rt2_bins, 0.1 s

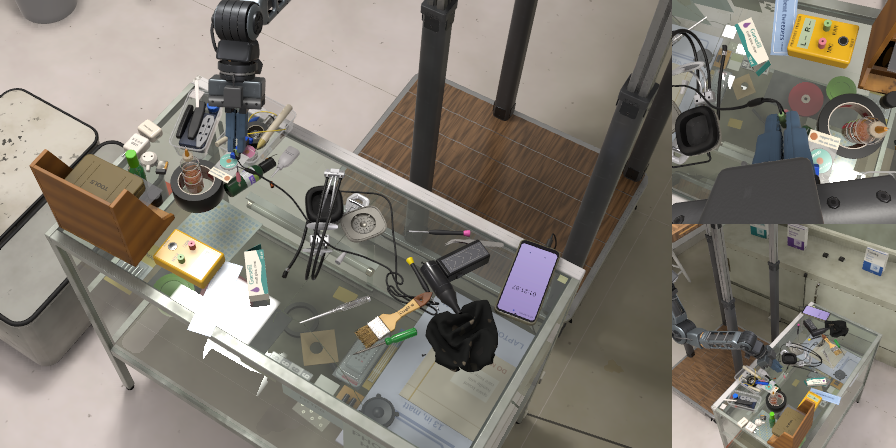R 247 703 163, -28 54 -79, 89 46 0, 7. Camera -490 1466 1495, 31 -45 -84, -84 -54 -2

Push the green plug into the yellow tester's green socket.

0 128 143 124 130 129 114 255
